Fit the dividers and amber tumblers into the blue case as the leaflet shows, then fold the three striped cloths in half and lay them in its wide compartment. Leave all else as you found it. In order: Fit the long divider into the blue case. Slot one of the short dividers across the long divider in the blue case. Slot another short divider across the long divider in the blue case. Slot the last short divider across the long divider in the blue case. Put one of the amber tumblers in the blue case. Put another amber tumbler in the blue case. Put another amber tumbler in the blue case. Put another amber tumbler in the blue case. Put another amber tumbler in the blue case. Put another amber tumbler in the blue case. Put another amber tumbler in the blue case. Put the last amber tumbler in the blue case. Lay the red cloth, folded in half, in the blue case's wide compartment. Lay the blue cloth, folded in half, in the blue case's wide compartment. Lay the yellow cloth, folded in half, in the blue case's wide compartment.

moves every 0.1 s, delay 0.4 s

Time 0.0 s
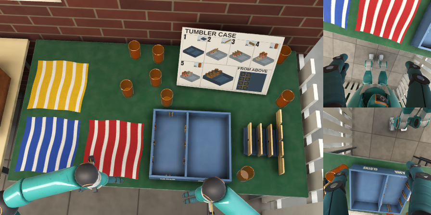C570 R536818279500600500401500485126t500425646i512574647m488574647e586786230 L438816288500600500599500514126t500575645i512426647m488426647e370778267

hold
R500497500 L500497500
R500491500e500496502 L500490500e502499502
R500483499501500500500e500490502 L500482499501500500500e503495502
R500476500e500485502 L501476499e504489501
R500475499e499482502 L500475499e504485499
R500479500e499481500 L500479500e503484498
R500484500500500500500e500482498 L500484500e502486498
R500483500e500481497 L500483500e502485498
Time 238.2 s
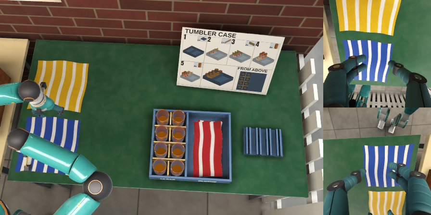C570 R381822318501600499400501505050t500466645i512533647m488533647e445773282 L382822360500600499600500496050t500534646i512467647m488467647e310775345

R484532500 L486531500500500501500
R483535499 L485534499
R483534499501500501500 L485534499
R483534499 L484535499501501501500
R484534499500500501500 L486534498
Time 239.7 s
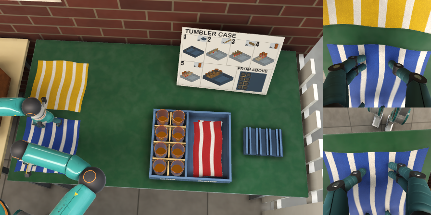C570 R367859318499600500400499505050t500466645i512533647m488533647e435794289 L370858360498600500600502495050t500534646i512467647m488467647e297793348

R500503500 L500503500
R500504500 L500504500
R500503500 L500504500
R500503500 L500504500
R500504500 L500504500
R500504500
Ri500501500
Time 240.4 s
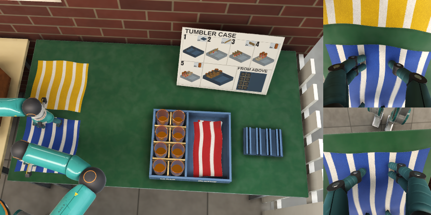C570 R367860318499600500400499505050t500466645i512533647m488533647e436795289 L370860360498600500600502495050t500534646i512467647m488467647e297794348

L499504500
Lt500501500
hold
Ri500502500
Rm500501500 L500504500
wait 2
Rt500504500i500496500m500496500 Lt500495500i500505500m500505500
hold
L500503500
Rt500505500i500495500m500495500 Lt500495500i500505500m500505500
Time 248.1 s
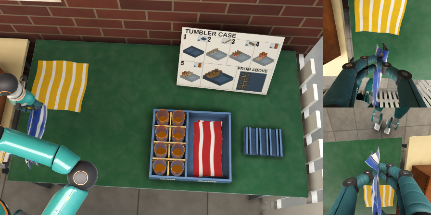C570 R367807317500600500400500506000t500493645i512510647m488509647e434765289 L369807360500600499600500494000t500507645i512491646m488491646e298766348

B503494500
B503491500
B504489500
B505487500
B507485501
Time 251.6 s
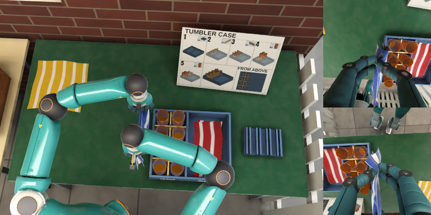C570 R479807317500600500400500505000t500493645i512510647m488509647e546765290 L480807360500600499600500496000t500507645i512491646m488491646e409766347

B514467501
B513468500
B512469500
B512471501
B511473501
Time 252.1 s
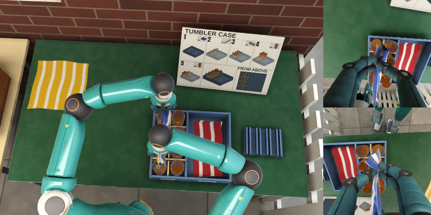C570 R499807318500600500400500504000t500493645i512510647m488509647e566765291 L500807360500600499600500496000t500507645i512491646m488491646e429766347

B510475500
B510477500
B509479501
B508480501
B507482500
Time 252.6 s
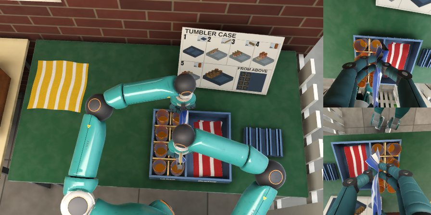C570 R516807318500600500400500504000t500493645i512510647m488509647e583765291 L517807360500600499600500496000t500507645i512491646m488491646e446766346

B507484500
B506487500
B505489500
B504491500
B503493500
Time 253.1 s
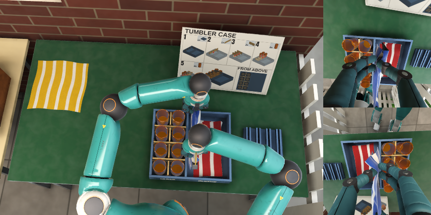C570 R527807318500600500400500504000t500493645i512510647m488509647e594765291 L528807360500600499600500496000t500507645i512491646m488491646e457766346

B501495500
hold
hold
hold
hold
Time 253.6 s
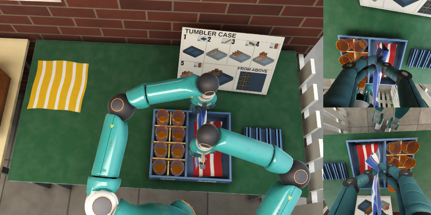C570 R532807318500600500400500504000t500493645i512510647m488509647e599765291 L533807360500600499600500496000t500507645i512491646m488491646e462766346

hold
hold
hold
R500500500 L500500500
hold
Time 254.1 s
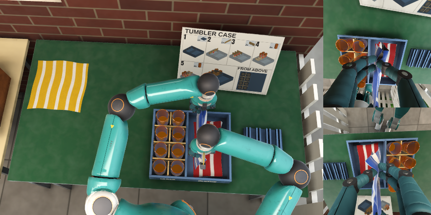C570 R532807318500600500400500504000t500493645i512510647m488509647e599765291 L533807360500600499600500496000t500507645i512491646m488491646e462766346

hold
hold
hold
hold
hold
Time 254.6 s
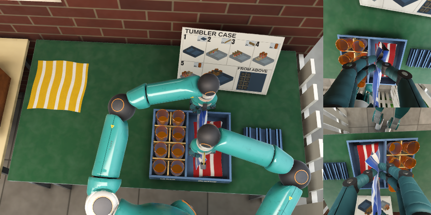C570 R532806318500600500400500504000t500493645i512510647m488509647e599765291 L533806360500600500600500497000t500507645i512491646m488491646e462766346

hold
hold
hold
hold
hold
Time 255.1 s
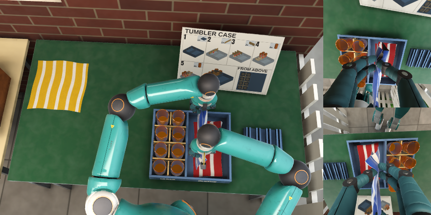C570 R532806318500600500400500504000t500493645i512510647m488509647e599765291 L533806360500600500600500497000t500507645i512491646m488491646e462766346

hold
R494515498 L494514498
R489530496 L489527496
R488538495 L488536496
R490538495 L490538495
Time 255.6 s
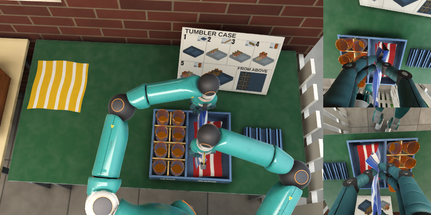C570 R532806318500600500400500504000t500493645i512510647m488509647e599765291 L533806360500600500600500497000t500507645i512491646m488491646e462766346

R493536495 L493536494
R496530495 L496530494
R500524496 L500524497
R504520498 L504520499
R510516499 L510516500
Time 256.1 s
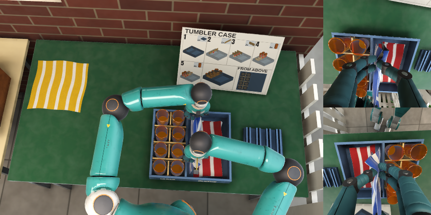C570 R527825316501600499400501504000t500493645i512510647m488509647e597775294 L528824357500600500600500497000t500507645i512491646m488491646e455775349

R514514499 L514513499
R516512499 L515512499
R516511499 L516512499
R515512499 L515512499
R514513499 L515512499
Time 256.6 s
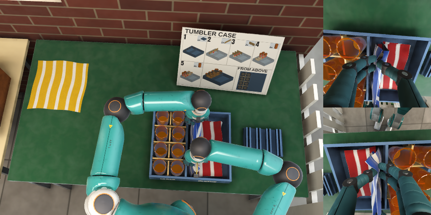C570 R530835314500600500400500504000t500493645i512510647m488509647e601782292 L532834356500600500600500497000t500507645i512491646m488491646e458780349

R514513499e512503490 L515513500
R515513499 L515513500
R515513499 L514513499
R513514499 L513514499
R513513499 L513513499
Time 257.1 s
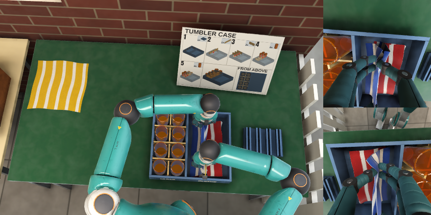C570 R539842314500600500400500504000t500493645i512510647m488509647e608785287 L540841356500600499600500497000t500507645i512491646m488491646e466784347

R512513499 L512513499
R511513499 L511513500
R510513500 L510513500
R509511500 L509511500
R508509499 L508509500
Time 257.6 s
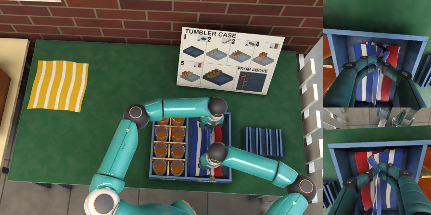C570 R546850314501600499400501504000t500493645i512510647m488509647e613788282 L548849355500600499600500497000t500507645i512491646m488491646e474788345

R506507499 L506507500
R504505499500500501500 L504505500
hold
hold
R500500500
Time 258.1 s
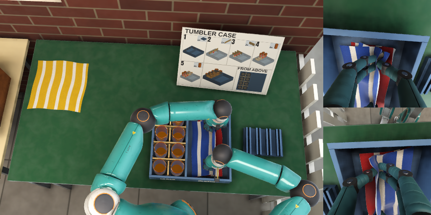C570 R551855313501600500400501504000t500493645i512510647m488509647e616791278 L552854355500600499600500497000t500507645i512491646m488491646e479791342

hold
L500501500500501500500i500518492
Lt500487492i500513494m500510495
Lt500499498i500502498m500501499
Lt500508501i500495500m500495501
Lt500509501i500493500m500493501
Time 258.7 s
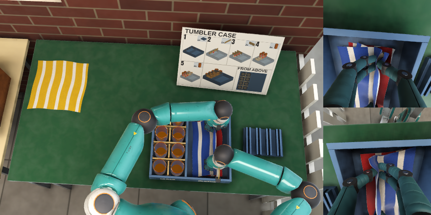C570 R552856313500600500400500504000t500493645i512510647m488509647e617791278 L553855355500600499600500496000t500507645i512491647m488491646e479791342

Lt500510501i500493501m500493501
Lt500505501i500496501m500496501
Lt500501500i500499500m500499500
hold
hold
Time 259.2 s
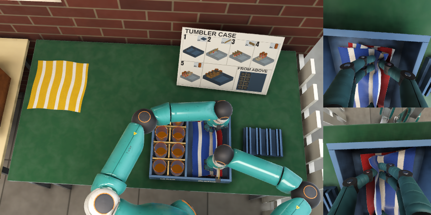C570 R552856313500600499400500504000t500493645i512510647m488509647e617791278 L553855355500600499600500496014t500516645i512485646m488485647e479791342

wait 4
L500500497
L501500494
L500500492
L500501490
L500501490
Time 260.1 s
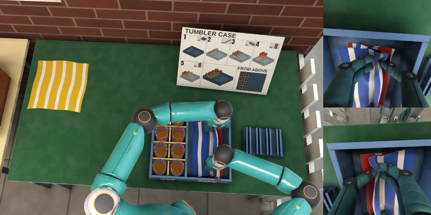C570 R552856313500600500400500504000t500493645i512510647m488509647e617791278 L553855354500600499600500496015t500516645i512485646m488485647e479791342

L501501490
L501500491
L501500493
L500500496
hold
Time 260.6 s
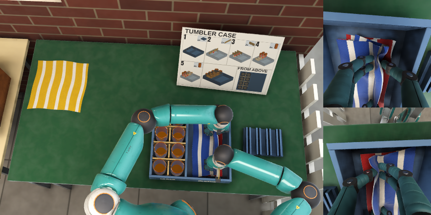C570 R552856313500600500400500504000t500493645i512510647m488509647e617791278 L553855350500600500600500496015t500516645i512485646m488485647e479792342

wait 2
Lt500495500i500505500m500505500
hold
Lm500505500
Lt500495500i500505500m500505500
Lt500495500i500505500m500505500
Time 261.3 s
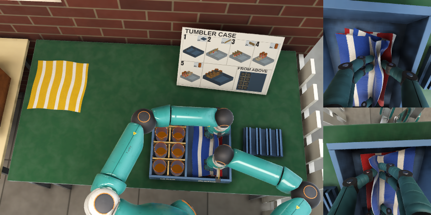C570 R552856313500600500400500504000t500493645i512510647m488509647e617791278 L553855348500600500600500496013t500516645i512486646m488485647e479792342

Li500505500m500506500
Lt500495500i500505500m500506500
Lt500494500i500505500m500507500
Lt500496500i500506500m500508499
Lt500495498i500504499m500506498
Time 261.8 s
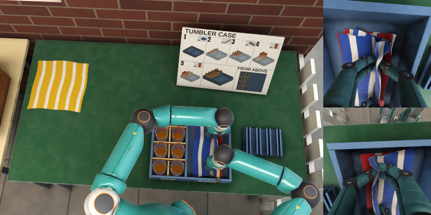C570 R552856313500600500400500504000t500493645i512510647m488509647e617791278 L553855348500600500600500496000t500509646i512493647m488492647e479792342

Lt500485493i500511495m500513494
Lt500476487i500517491m500520490
Lt500473484i500520489m500523488
Lt500474485
hold
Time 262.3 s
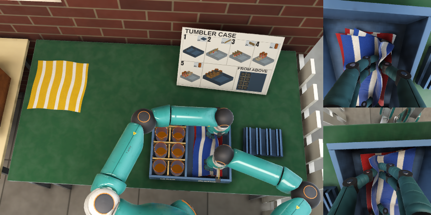C570 R552856313500600500400500504000t500493645i512510647m488509647e617791278 L553855348500600500600500496000t500509647i512495648m488494649e479792342

Lm500521489
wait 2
R498496500 L497497501
R496492500 L494492501
R493488501 L491487502
R490484501 L489483502
R486481501 L486481502
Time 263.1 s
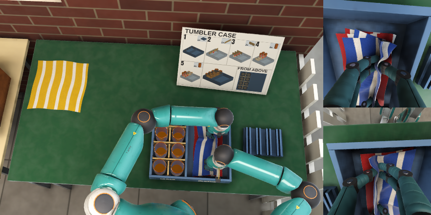C570 R552856313500600499400500504000t500493645i512510647m488509647e617791278 L553855348500600499600500496000t500507646i512496647m488495648e478791342

R484481500 L484480502
R482480501 L482480502
R481480501 L481480502
R480480501 L480480502
R480480501 L480480501
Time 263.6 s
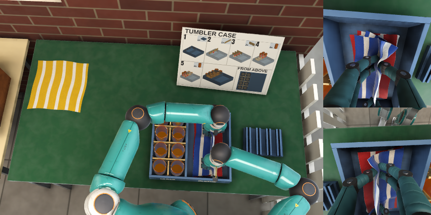C570 R546847314500600500400500504000t500493645i512510647m488509647e613787282 L547847349500600500600500496000t500507646i512496647m488495648e471787345

R482480501 L482479501
R484480501 L484480501
R487481500500500499500 L488481501
R490482500 L491482501
R494485501 L494485501
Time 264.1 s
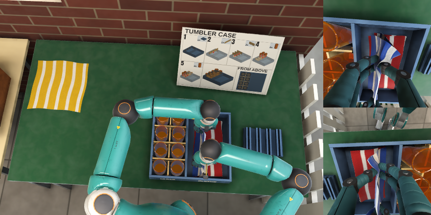C570 R535836314500600500400500504000t500493645i512510647m488509647e605782289 L536836349500600500600500496000t500507646i512496647m488495648e461781348

R497490500 L497490501
R499495500 L499494500499499500500
hold
L500500501500500500500
hold
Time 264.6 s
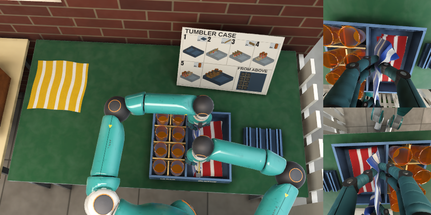C570 R530827315500600500400501504000t500493645i512510647m488509647e600776292 L531826349500600500600500496000t500507646i512496647m488495648e456776348

L500500500
hold
hold
hold
hold
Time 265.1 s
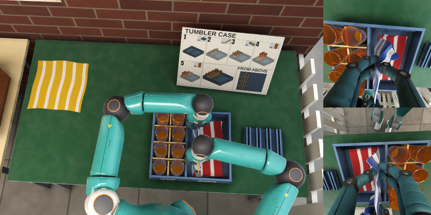C570 R530826315500600500400500504000t500493645i512510647m488509647e600776292 L531825350500600499600500496000t500507646i512496647m488495648e456776348

hold
hold
hold
hold
hold
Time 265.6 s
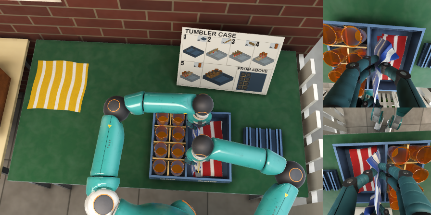C570 R530826315500600500400500504000t500493645i512510647m488509647e600776292 L531825349500600499600500496000t500507646i512496647m488495648e456776348

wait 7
R499504502500500505500e507503496 L499505502501495504500
R498509503500500509500 L498509504501491509500
R499512502500500511500 L499511503502489511500
R499511501501500512500 L499512501502488511500
R498512500501500511500 L498513500503488511500e519495496
R498512499501500510500 L498512500503488511500e519491495
R499512499500500508500 L499511501503491508500e515494495
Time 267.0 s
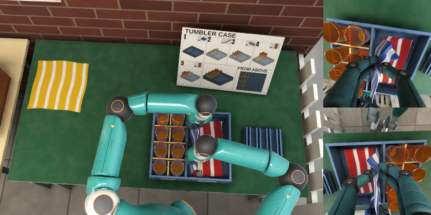C570 R529829316489599500401489504000t500493645i512510647m488509647e604780290 L530828351489599500599510508000t500506646i512496647m488495648e461776348

R500511500500500505500 L500510501502495505500e509501497
R500509500500500503500 L500509501
R500508499 L499509500
R500503499
hold
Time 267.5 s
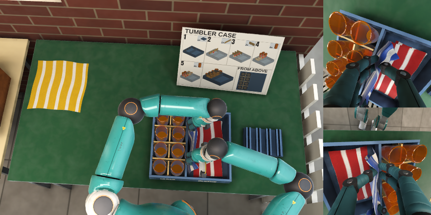C570 R528835316473596501404473504000t500494645i512510647m488509647e611788284 L529835351473596501593526526000t500506646i512496647m488495648e470774346

L500500501
hold
hold
hold
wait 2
L501500500
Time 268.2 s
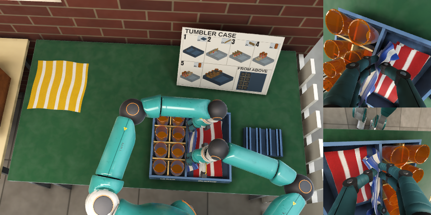C570 R528837316472596501404472504000t500494645i512510647m488509647e611790283 L529837351473596501593526526000t500506646i512496647m488495648e470776346

R504500499500500499500 L504499500500499500500
R508500499 L509498500
R511500499500500498500 L513498499500500499500
R514499499500500497500 L514499499500500497500
R516499499499500496500 L515500500500500496500
R516501499499500495500 L516501500499501495500
R515504498500500494500 L517503499499502494500t500476486
R515506498500500493500 L515506499499503493500
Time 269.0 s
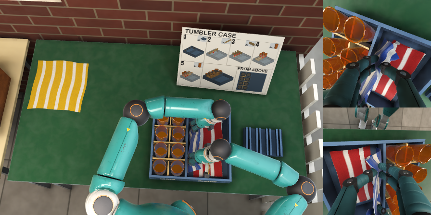C570 R533837315475597501403475504000t500494645i512510647m488509647e613789281 L534836350474597501593525527000t500506646i512496647m488495648e474776345

R515509499499500493500 L514510499499503493500
R514512500499500493500 L514512500500503492500
R513515499500500493500 L513514500500504492500
R512515499500500493500 L512515500499505493500
R511516499500500493500 L511516499499506494500
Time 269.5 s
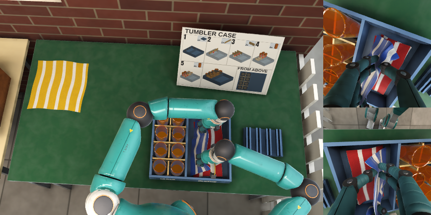C570 R541840315486599500401486504000t500493645i512510647m488509647e615788280 L542839350485599500596515523000t500506646i512496647m488495648e477779344

R509516499500500494500 L510515500500505495500
R508515499500500496500 L508516500500504496500
R508514499500500497500 L508515499500504497500
R507513499 L507513499500504498500
R506511500 L505511500500504499500
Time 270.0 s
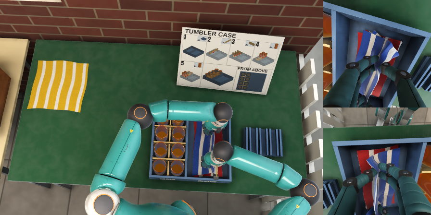C570 R548849315499600500400499504000t500493645i512510647m488509647e615790280 L550848350498600500599502513000t500506646i512496647m488495648e476784344

R504509500 L504508500
R502506500 L503506500
R501502500
hold
hold
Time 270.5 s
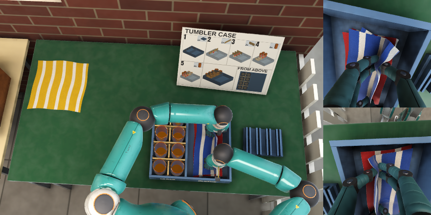C570 R552855314501600500400501504000t500493645i512510647m488509647e616793278 L553854349500600499600500507000t500506646i512496647m488495648e478788343

Rt500521488i500482492
Rt500513492i500489495m500488494 L500499500t500485491i500510494m500512493
R500499500t500497498i500502498m500502498 Lt500503497i500494498m500496497
R500498500t500485500i500511500m500512500 L500499500t500515500i500484500m500485499
Rt500483501i500513500m500514500 L500499500t500518500i500481500m500483499
R500499500t500485502i500512501m500513501 L500498500m500484500
Rt500494500i500506500m500506500 Lt500507500i500493500m500492500
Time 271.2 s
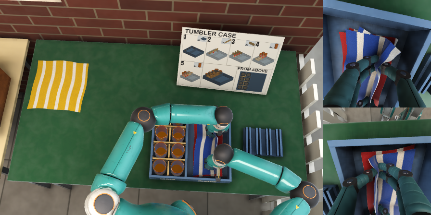C570 R552856314501600500400501504000t500493645i512510646m488509647e616793278 L553855349500600499600500507000t500506646i512496647m488495648e479788343

Rt500499500i500502500 Lt500501500m500498500
hold
hold
hold
R503498500 L503498500
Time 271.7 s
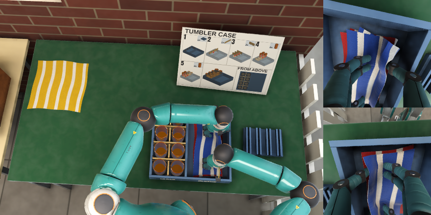C570 R552855314501600500400501504028t500477645i512522646m488522646e616793278 L553854349500600499600500507029t500523645i512478646m488478646e479788343

R505495500 L505495500
R506492500 L507493499
R507491499e504490496 L507491500
R507489499 L507489500
R507487500 L506487500
R505483500 L504483500
R502478500t500495500i500504500m500505500 L503478500t500505500i500495500m500495500
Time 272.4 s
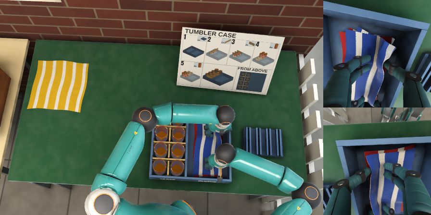C570 R554852314501600500400501504028t500477645i512522646m488522646e618790276 L555852349500600499600500507028t500523645i512478646m488478646e481787342

R498473500t500489500i500511500m500511500 L498473500t500511500i500489500m500489500
R494468501 L493468501
R487464501m500507500 L487463501
R483464501 L483463501
R482472501 L482473501
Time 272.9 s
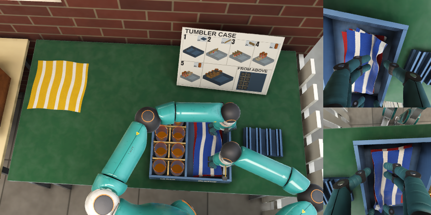C570 R557843314501600500400501504032t500475645i512524646m488524646e619784275 L557842349500600499600500507032t500525645i512476646m488476646e483781341

R483481501 L483485501
R488487501499500500500 L488491501
R493491501 L493491501
R497495500
hold
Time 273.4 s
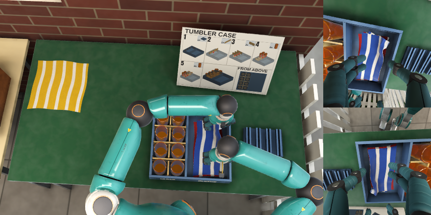C570 R549825314501600500400501504050t500466645i512533646m488533646e614775281 L549825349500600500600500507050t500534645i512467646m488467646e474773344

L500500500
L500500500
L500501500t500496500i500504500m500504500
L500505502500501497500t500495500i500505500
L500510503500502494500m500504500
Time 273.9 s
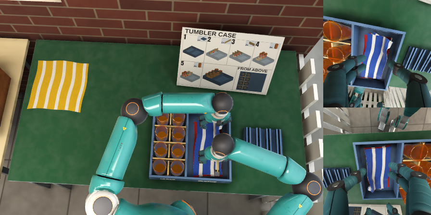C570 R546822315501600499400501504050t500466645i512533646m488533646e612774283 L547822350500600499600500507050t500534645i512467646m488467646e472771345

L500515505500503491500t500495500i500505500m500504500
L500518506500504489500t500495500i500505500m500504500
L499520507500504488500t500495500m500504500
L500521507500504488500t500495500i500505500m500504500
L500521507500504488500t500495500i500504500m500504500
L500521507500503489500t500495500i500504500m500504500
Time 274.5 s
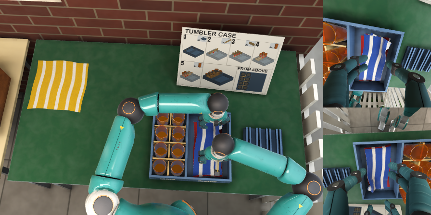C570 R546822315501600499400501504050t500466645i512533646m488533646e612774283 L547827351510599499599490503039t500528645i512472646m488472646e465777347

L502520506500502490500t500495500i500504500m500504500
L504520505500502491500t500495500i500504500m500504500
L504518503500501492500t500495500i500504500m500504500
L504516503500500494500t500495500i500504500m500504500
L503512502500500495500t500495500i500504500m500504500
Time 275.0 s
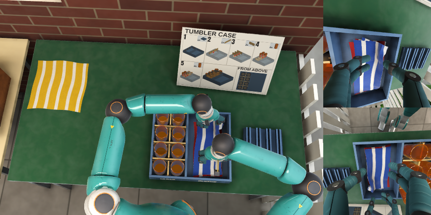C570 R546822315501600499400501504050t500466645i512533646m488533646e612774283 L548839355531595498595469497026t500521645i512478646m488478646e454787349

L503509502500500497500t500495500i500504500m500504500
L505510501t500495500i500504500m500504500
L507512499t500495500i500504500m500504500
L508512499t500495500i500504500m500504500
L509510500t500495500i500505500m500504500
